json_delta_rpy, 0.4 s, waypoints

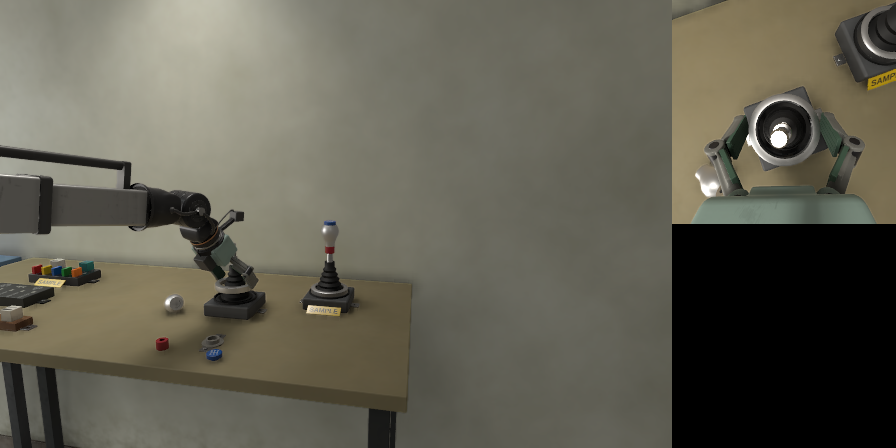R 891 -161 70, 59 -9 -80, -15 -99 0, 88. Camera 108 -690 368, 92 34 -18, 35 -94 1

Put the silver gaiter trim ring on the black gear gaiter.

{"arm": {"position": {"x": 0.0, "y": 0.0, "z": -9.8}, "rotation": {"roll": 0.0, "pitch": -0.2, "yaw": 0.0}, "grip": 0.82}}
